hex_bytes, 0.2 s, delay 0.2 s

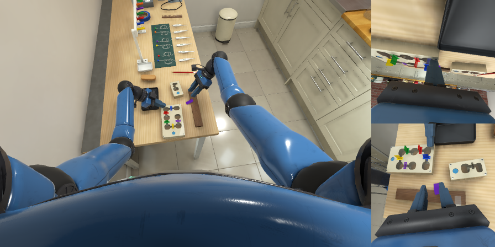R 38 712 531, -55 79 -27, -35 7 93, 31. L -132 761 476, 69 72 2, -3 0 100, 0. Camera 809, 0 90 43, 100 0 0

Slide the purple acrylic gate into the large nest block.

78780C89F800800800AB5800800800800800800FFF
